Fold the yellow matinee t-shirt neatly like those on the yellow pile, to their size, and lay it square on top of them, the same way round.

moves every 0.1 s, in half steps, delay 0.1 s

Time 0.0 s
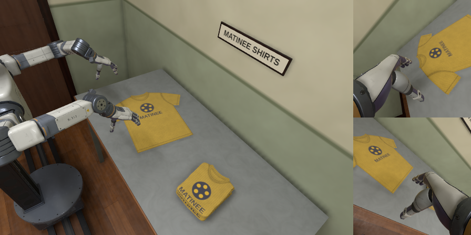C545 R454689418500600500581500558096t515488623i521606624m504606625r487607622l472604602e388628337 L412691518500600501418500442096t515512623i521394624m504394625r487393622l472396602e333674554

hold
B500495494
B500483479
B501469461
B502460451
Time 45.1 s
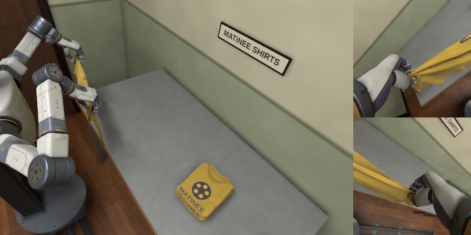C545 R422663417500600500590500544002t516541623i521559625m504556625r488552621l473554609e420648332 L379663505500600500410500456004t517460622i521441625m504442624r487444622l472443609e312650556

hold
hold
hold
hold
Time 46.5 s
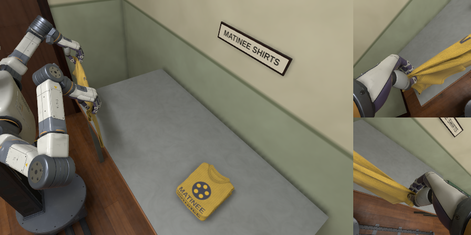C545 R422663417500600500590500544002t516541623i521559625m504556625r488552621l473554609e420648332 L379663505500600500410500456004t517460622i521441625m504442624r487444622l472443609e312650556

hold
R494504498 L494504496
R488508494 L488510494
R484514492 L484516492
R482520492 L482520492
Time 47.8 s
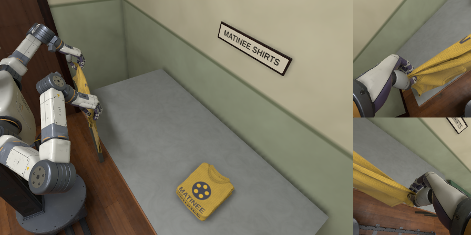C545 R424673418500600500590500544002t516541623i521559625m504556625r488552621l473554609e421653331 L381673506500600500410500456004t517460622i521441625m504442624r487444622l472443609e311655557

R542518521 L544518521
R544520523 L546520521
R546526523 L544524523
R546530521 L544530523
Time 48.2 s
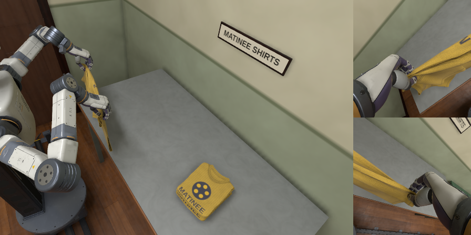C545 R433678423500600500590500544002t516541623i521559625m504556625r488552621l473554609e423656333 L390678510500600500410500456004t517460622i521441625m504442624r487444622l472443609e314658557

R544536521 L544536523
R544542523e508514510 L546542523e510516500
R544546523 L544546523
R544546523 L544546523
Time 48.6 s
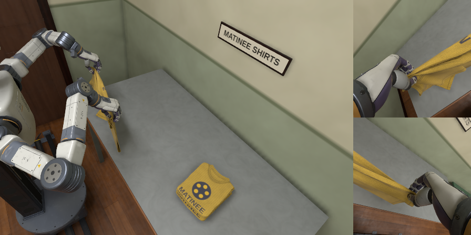C545 R442686427500600500590500544002t516541623i521559625m504556625r488552621l473554609e425660335 L399686515500600500410499456004t517460622i521441625m504442624r487444622l472443609e317661557

R544548521 L544548523
R546548521 L546548523
R546550523500500500500 L546550523
R544550523 L544550523
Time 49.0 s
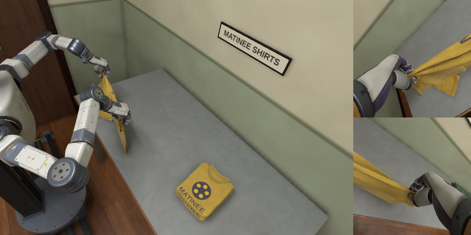C545 R452696432499600500590501544002t516541623i521559625m504556625r488552621l473554609e427665339 L409696520500600500410499456004t517460622i521441625m504442624r487444622l472443609e320666557

R544550523500500500500 L544550523500500500500
R546550521498500502500 L544548523498500502500
R546550523498500504500e510512522 L546550523498500504500
R546548523 L546550523498500504500e526512492
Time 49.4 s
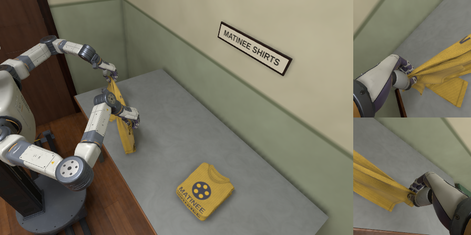C545 R461707436497600499590503544002t516541623i521559625m504556625r488552621l473554609e430669343 L418707524497600499410497456004t517460622i521441625m504442624r487444622l472443609e325671556

R544548523498500504500 L546548523
R544550521498500504500 L544548523498500502500
R546550523498502504500 L544552523498500504500
R548550523 L546550523498500504500
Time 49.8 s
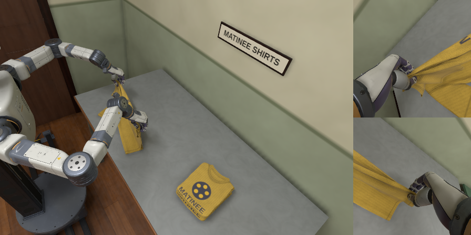C545 R470717441494600497590507544002t516540623i521559625m504556625r488552621l473554609e432672350 L427717529494600497410494456004t517460622i521441625m504442624r487444622l472443609e331675554

R546550523500500504500 L546550523498500504500
R544552521498500504500 L546550523
R544550521498500504500 L546548523500500502500
R546550523498500502500 L546550523498500504500
